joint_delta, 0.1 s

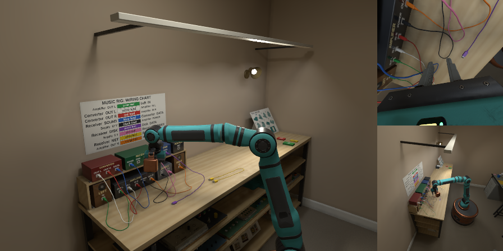R joints -19 12 82 -4 84 -102, 755 219 171, 6 -6 -100, -85 -52 -2, 32. Camera -101 1122 733, 55 -80 -24, -82 -57 -1

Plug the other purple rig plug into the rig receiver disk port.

R532433641621431714500
